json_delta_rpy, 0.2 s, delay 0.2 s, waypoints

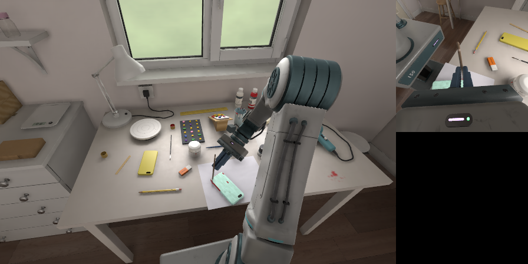R 399 -18 864, -34 71 -62, 90 43 0, 5. Base. Head -11 42. Camera 5 134 1421, 72 -14 -67, -20 -98 0

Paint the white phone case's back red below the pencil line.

{"arm": {"position": {"x": 11.9, "y": -18.6, "z": 0.2}, "rotation": {"roll": 0.0, "pitch": 0.1, "yaw": -12.7}, "grip": 0.00}, "base": {"forward": -0.1, "left": 0.0, "turn_left": 0.0}}
